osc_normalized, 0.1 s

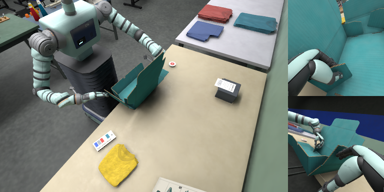R 394 -233 877, 17 63 -76, 76 40 50, 81, tips 13 -10 103, 17 88 105, 3 90 105. L 558 65 828, -25 -22 -94, -63 78 -2, 0, tips 12 -34 103, 18 -43 105, 3 -44 103. Base. Camera 935 -530 1579, -36 49 -79, 84 55 -4

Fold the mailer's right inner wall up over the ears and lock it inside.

[0.027, 0.123, 0.051, -0.057, 0.047, -0.030, -1.00, 0.000, 0.000, 0.000, 0.000, 0.000, 0.000, 0.000, 0.000, 0.000, 0.000, 0.000, 0.000, 0.000, 0.000, 0.000, 1.00, 0.000, 0.000, 0.000, 0.000, 0.000, 0.000, 0.000, 0.000, 0.000, 0.000, 0.000, 0.000]
